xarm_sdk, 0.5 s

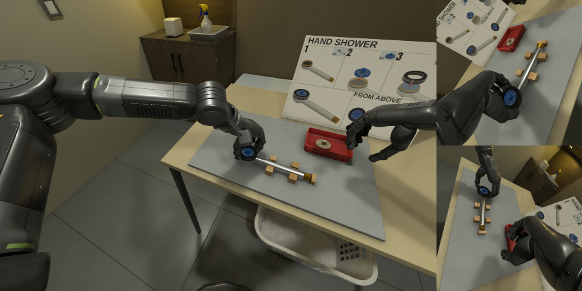R 495 -229 137, 0 0 -100, 70 71 0, 30, tips 15 24 124, 20 69 125, 4 69 125, -13 69 121, -28 71 110. L 520 29 46, -1 1 -100, -67 74 1, 52, tips 14 -14 124, 21 -82 126, 4 -82 126, -12 -75 122, -28 -77 109. Base. Camera 172 20 429, 67 20 -72, 23 -97 -5
right.set_servo_cartesian([494.6, -229.2, 137.4, -179.9, -0.1, 135.6])
right.set_gripper_position(269)
right.move_thumb(14.9, 24.0, 124.2)
right.move_index(20.5, 69.4, 125.0)
right.move_middle(4.3, 69.4, 125.3)
right.move_ring(-12.6, 69.4, 121.3)
right.move_little(-27.9, 71.3, 109.7)
left.set_servo_cartesian([520.1, 28.7, 46.4, 179.5, 0.0, -137.6])
left.set_gripper_position(464)
left.move_thumb(14.4, -14.4, 124.3)
left.move_index(21.4, -81.8, 125.6)
left.move_middle(4.3, -81.9, 125.6)
left.move_ring(-12.4, -74.9, 122.0)
left.move_little(-27.9, -77.2, 109.2)
base.move(0.0, 0.0, 0.0)

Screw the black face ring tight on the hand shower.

right.set_servo_cartesian([494.8, -229.0, 137.2, -180.0, -0.1, 135.6])
right.set_gripper_position(268)
right.move_thumb(15.1, 23.6, 124.1)
right.move_index(20.4, 70.2, 125.7)
right.move_middle(4.4, 69.1, 125.3)
right.move_ring(-12.6, 69.5, 121.3)
right.move_little(-27.9, 71.5, 109.7)
left.set_servo_cartesian([521.2, 28.3, 46.5, 180.0, -0.3, -183.4])
left.set_gripper_position(332)
left.move_thumb(16.3, -41.4, 119.3)
left.move_index(20.5, -65.0, 123.5)
left.move_middle(5.0, -69.9, 123.6)
left.move_ring(-12.4, -75.3, 122.0)
left.move_little(-27.9, -77.9, 109.2)
base.move(-0.1, 0.0, 0.0)
